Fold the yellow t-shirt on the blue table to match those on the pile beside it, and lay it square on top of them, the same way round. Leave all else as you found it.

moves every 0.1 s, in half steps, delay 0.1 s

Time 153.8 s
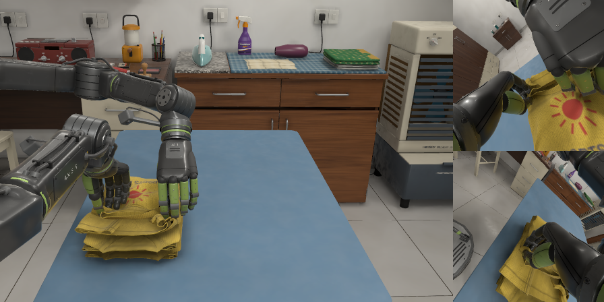C522 R440614450500600500497500600002t516542622i521559624m504559624r487559622l472559610e427571353 L474611451501600494491506599000t516452621i522440626m504442625r488447622l472445609e418566527

Rm500493497r500497499l500498500
Rt502524488i499485494m500493497r500497499
R498500500i498485494l500498500
Rt502525488m500493497r500497500
hold
R498502500i500484494
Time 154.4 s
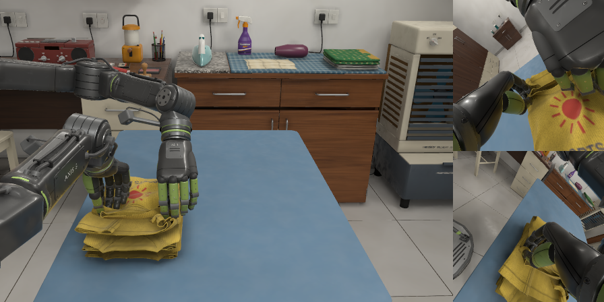C522 R440614451500600500497500600001t516542622i520559625m504558624r487556622l473556610e427571354 L474611451501600494491506599000t516452621i522440626m504442625r488447622l472445609e418566527

Rm501492497
hold
Rt503525487i499483493l500499500
R498500500t502526487r501497499 L498498498
R498496500 L498494498
R498492498 L500490498502500500500
R498490498 L500488498
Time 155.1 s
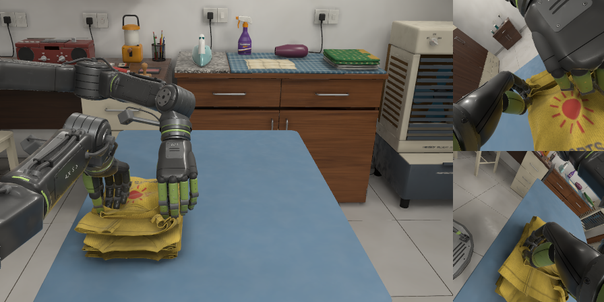C522 R440613451500600500497500600001t517542622i521558625m505557625r487555622l473555610e427570354 L474611451501600494491506599000t516452621i522440626m504442625r488447622l472445609e418566527

R497486497 L498488498502500502500
R497484497 L497486497504500501500
R497484497 L499486494
R497486495 L499488494502500500500
